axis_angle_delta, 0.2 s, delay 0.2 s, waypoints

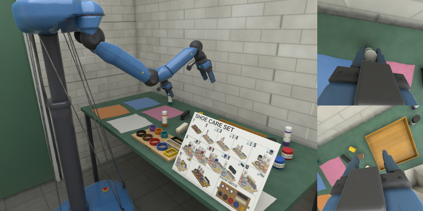R 748 -216 343, 44 0 -90, 0 -100 0, 71. L 751 355 85, 43 9 -90, 21 -98 0, 35. Base. Camera -69 -1400 680, 35 87 -33, 92 -38 -3

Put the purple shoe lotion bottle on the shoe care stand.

right position: -0.1 0.0 0.0; rotation: 0.24 -0.97 0.01 0.3
left position: 0.0 0.0 1.0; rotation: -0.67 0.74 0.05 0.4; gripper: 0.0
base: 0.0 0.0 0.0
